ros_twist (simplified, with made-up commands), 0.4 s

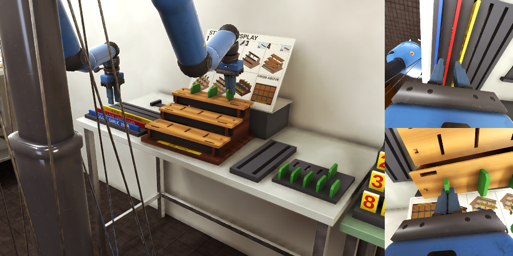R 641 -165 202, 17 -2 -99, 9 100 0, 7. L 542 351 102, 0 0 -100, 98 -18 0, 27. Base. Camera -677 -716 636, 81 44 -39, 48 -88 0

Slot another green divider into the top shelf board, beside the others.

right_twist: {linear: {x: 0.000, y: -0.003, z: -0.011}, angular: {x: 0.00, y: 0.00, z: 0.00}}
right_gripper: {position: 0.000}
left_twist: {linear: {x: 0.000, y: 0.000, z: 0.000}, angular: {x: 0.00, y: 0.00, z: 0.00}}
left_gripper: {position: 0.027}
cmd_vel: {linear: {x: 0.000, y: 0.000}, angular: {z: 0.000}}
